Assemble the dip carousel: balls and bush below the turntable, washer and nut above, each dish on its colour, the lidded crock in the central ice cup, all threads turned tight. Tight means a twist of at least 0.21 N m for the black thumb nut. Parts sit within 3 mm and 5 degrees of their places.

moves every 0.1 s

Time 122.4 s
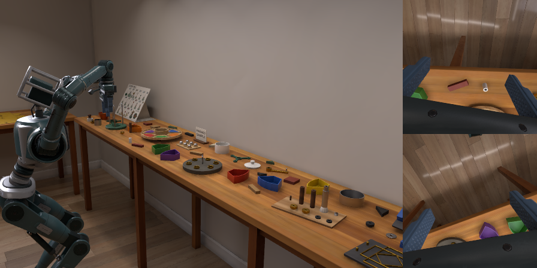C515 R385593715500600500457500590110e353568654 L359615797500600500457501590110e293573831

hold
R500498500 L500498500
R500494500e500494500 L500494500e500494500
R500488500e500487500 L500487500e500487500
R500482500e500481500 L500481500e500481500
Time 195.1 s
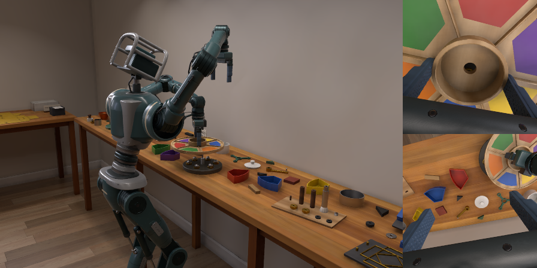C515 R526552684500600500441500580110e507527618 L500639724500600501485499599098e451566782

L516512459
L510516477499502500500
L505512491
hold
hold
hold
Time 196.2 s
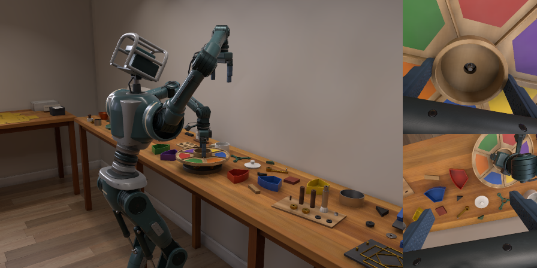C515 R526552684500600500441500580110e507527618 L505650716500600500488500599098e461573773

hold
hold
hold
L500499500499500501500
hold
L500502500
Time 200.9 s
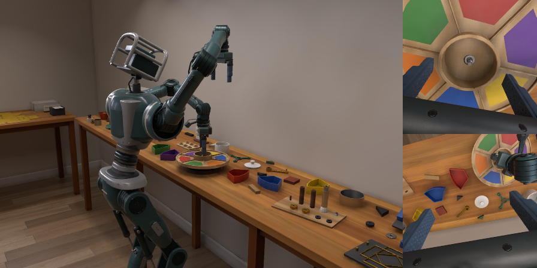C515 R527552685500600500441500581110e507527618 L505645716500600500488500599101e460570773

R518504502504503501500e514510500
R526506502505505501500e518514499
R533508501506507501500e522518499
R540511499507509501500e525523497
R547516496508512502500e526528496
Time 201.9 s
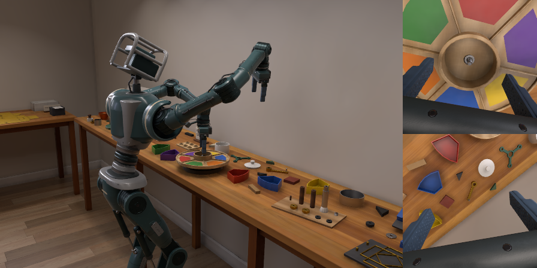C515 R569569679498597523479477595110e530554614 L506645716500600500488500599101e460571773

R559553447502528504500e511542482
R553557437500530505500e506541480
R544559429498530505500e502538479
R534559422495530505500e497534478
R523555419493529505500e493529478
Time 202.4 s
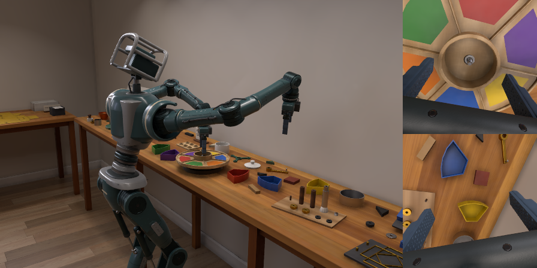C515 R599602643502597522537479590110e534575603 L506645716500600500488500599101e460571773

R513550419492527505500e492526480
R505544422491524504500e489521480
R499536429491521504500e489516483
R494528438492519503500e489512484
R492522449493515503500e492509488 L500500500
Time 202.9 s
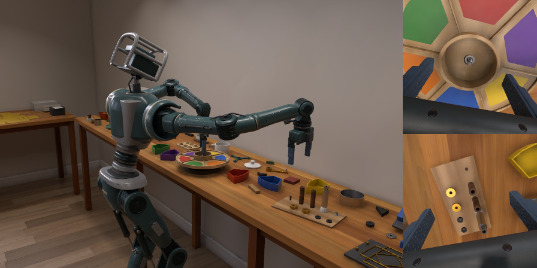C515 R603623603501600506573495568110e529585594 L506645716500600500488500599101e460571773

R493515461494511502500e493506491
R495509475496507501500e496503494
R497504488
hold
hold
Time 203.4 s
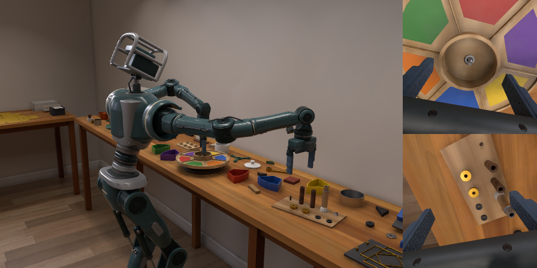C515 R601628591500600500580500559110e527587591 L506645716500600500488500599101e460570773

hold
hold
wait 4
B499497501
B498494502
B497490504
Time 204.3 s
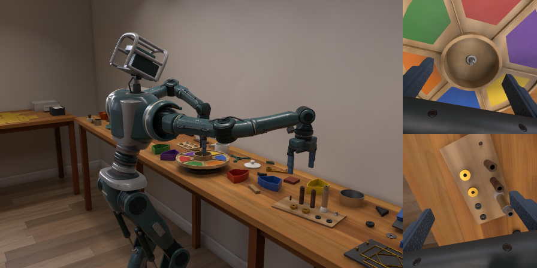C515 R601628591500600500580500560110e528587590 L506645715500600500488500599101e460570772

B497487505
R500500500 B496484506
B495482506
B494479507
B494476509
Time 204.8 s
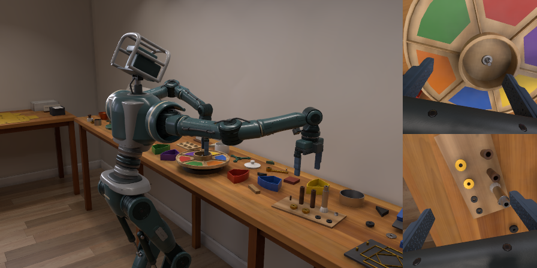C515 R607627586500600500579500562110e533587584 L509645707500600500485500599101e462570764

B493473510
B493471510
B492469511
R500500500 B491467512
B491465513
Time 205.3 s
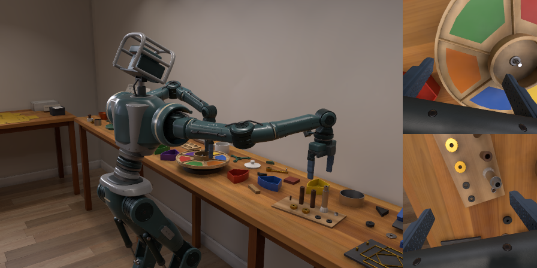C515 R617628578500600500576500565110e543587573 L514645695500600500481500598101e464570751

B491463513
B490462514
B490461514
B490460514
B490460514
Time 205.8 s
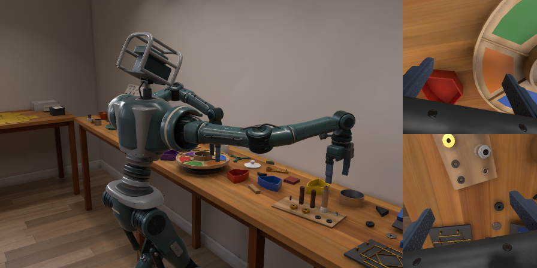C515 R631627568500600500573500569110e556587560 L521645680500600500476500597101e469570733

B490460515
B490460515
B490460515
B489460514
B490461514
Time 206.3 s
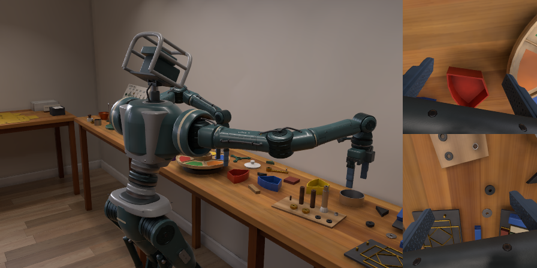C515 R645628559500600500569500573110e571587547 L529645665500600500471500596101e474570715

B490462513
B491464513
B491466513
B492467512
B492469511
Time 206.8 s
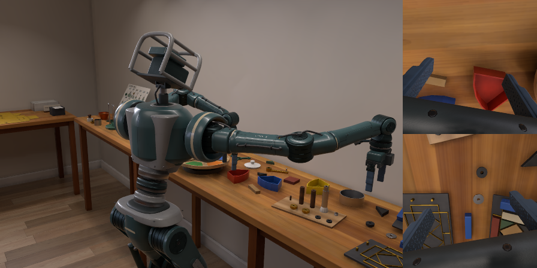C515 R657627552500600500565500576110e584587536 L537645653500600500467500594101e480570700

B492471510
B493474509
B494476509
B495479508
B495482507
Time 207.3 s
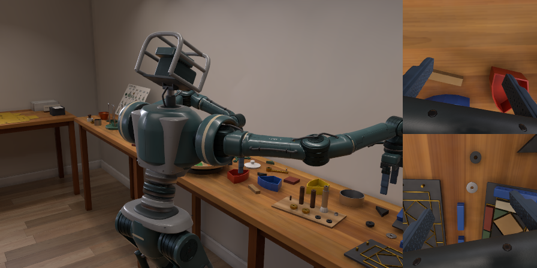C515 R667628548500600500563500578110e594587529 L543645644500600500463500593101e484570689

B496485505
B497488504
B498491503
B498495502
hold
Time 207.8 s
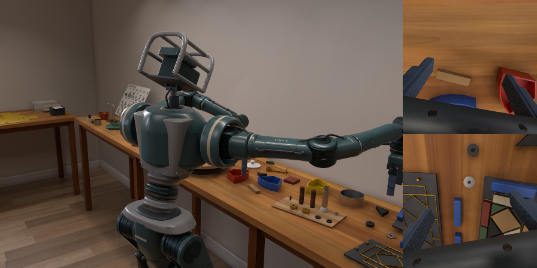C515 R670628546500600500562500579110e599587526 L545645641500600500462500593101e487570684

hold
hold
hold
hold
hold
R501510499
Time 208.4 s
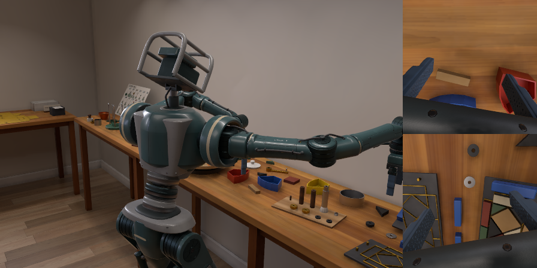C515 R670628546500600501562499579110e599587526 L545645641500600500462500593101e486570684

R502523498
R503537496
R503546495
R504550495
R504548496500500500460
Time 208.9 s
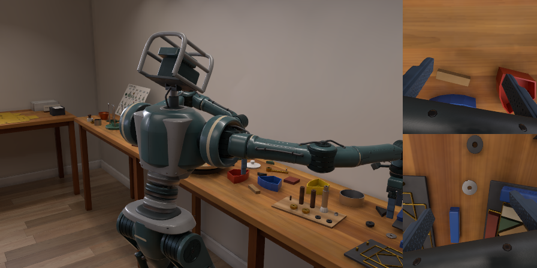C515 R671650544500600500562500579110e598592525 L545645641500600500462500593101e486570684

R503538497500500500460
R502527497500500500460
R500517497499500500460
R499516495497500503460
R498514494496500504468
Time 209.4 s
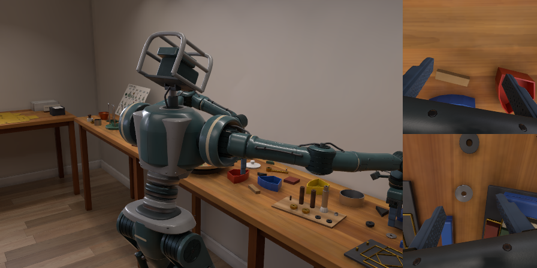C515 R673657545503600504561495579069e599594526 L545645641500600500462500593101e486570684

R497512493
hold
hold
hold
hold
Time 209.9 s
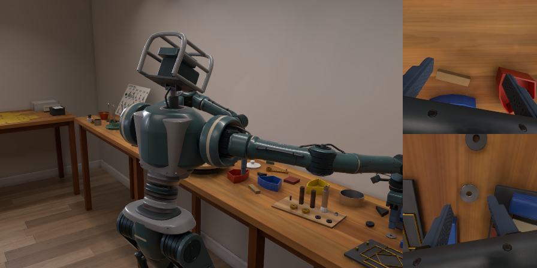C515 R672660543500600500561500579050e599595527 L545645641500600500462500593101e486570684

hold
hold
R499511501
R498523501
R498527500
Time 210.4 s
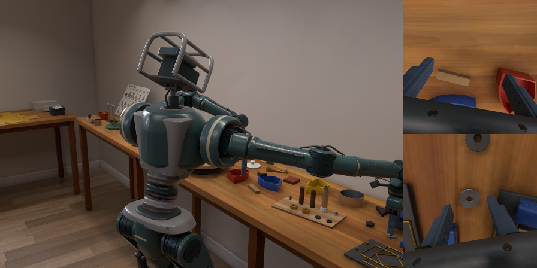C515 R671666543500600500561500579050e599597528 L545645641500600500462500593101e486570684

R499522500
R500513500
hold
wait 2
R500500500500500500460
R500500500500500500460
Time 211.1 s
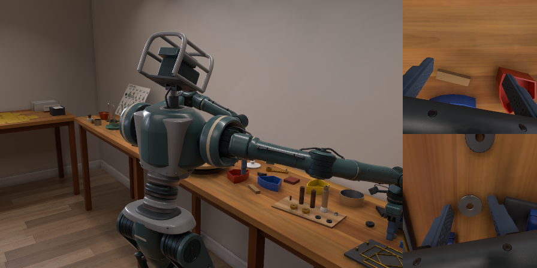C515 R671670543500600500561500579049e599599529 L545645641500600500462500593101e486570684

R500500500500500500460
R500500501499500500460
hold
R500500500500500500500
R500493500 L497500506
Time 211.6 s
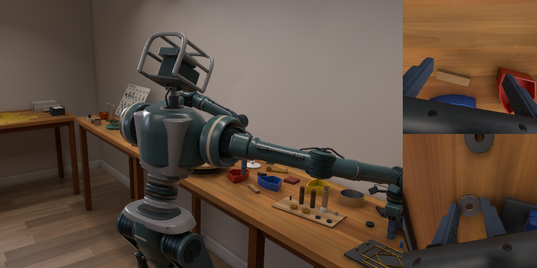C515 R671670543500600500561500579032e599599529 L545645641500600500462500593101e486570684

R500481500 L492500518
R498467502 L485500534
R494456505 L479500548
R489451511 L475500557e457500527
R483452517 L473500561e455500524
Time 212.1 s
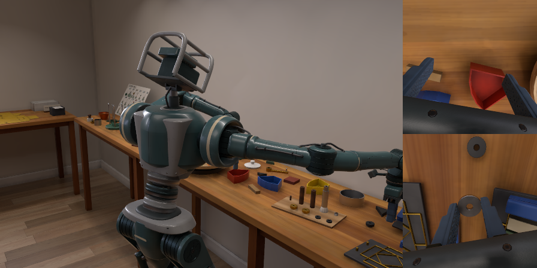C515 R669653546500600500561500579032e597593523 L536645660500600500462500593101e471571694

R476458525 L473500563e453501521
R468466534500500501500 L473500563e455504517
R462477541 L473500563e458504513
R458488545 L473500564
R456496548 L473500563
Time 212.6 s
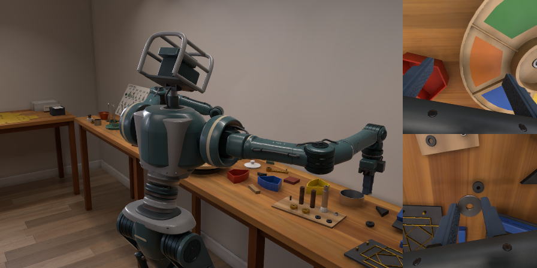C515 R654637561500600500562500579032e594589516 L522645690500600500462500593101e448573702

R454500550500500501500 L473500563
R453502551 L474500561e476506503
R453503551 L475500559e480503501
R454503550 L478500551
R454502550e513501523 L483500539
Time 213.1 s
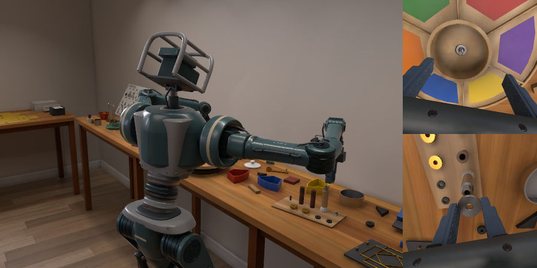C515 R626637589500600500562500579032e596591521 L506645724500600500462500593101e435576703

R453502551500500500500e514501528 L490500524
R454501551e515502536 L496500510
R454501550
R454501549 L501499500500500500500
R454502549
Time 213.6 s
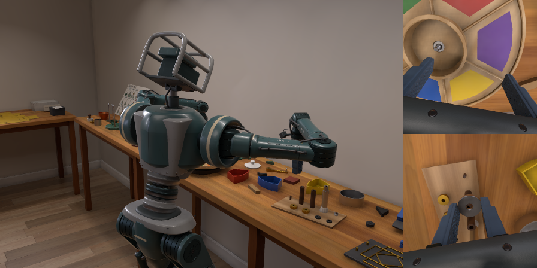C515 R600638615500600500562500579032e603592540 L503645731500600500462500593101e434577703

R454502550
R454501550
R454501549e499499558
R454501549
R454501550 L500500500
